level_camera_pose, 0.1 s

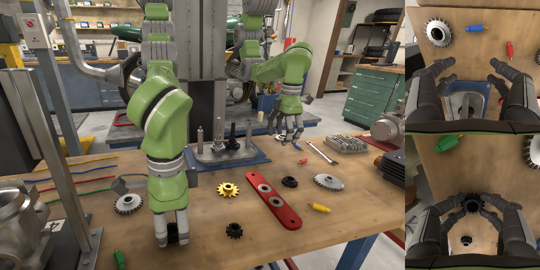R -60 345 280, 0 100 0, -23 0 97, 27, tips 19 -21 146, 18 22 146, -18 22 146, -18 -22 146. L 278 305 630, 0 100 0, 25 0 -97, 63, tips 18 39 147, 18 -39 147, -18 -39 147, -18 39 147. Base. Camera 363, 0 43 90, 100 0 0
R485586320500600500477500597027t500500500i500500500m500500500r500500500 L570576407500600500525500403063t500500500i500500500m500500500r500500500 B500500500

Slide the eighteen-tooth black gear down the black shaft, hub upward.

R487579323500600500477500597012t499508497i500486496m500493498r500509498 L570576408500600500525500403063i500500499m500500499r500500499
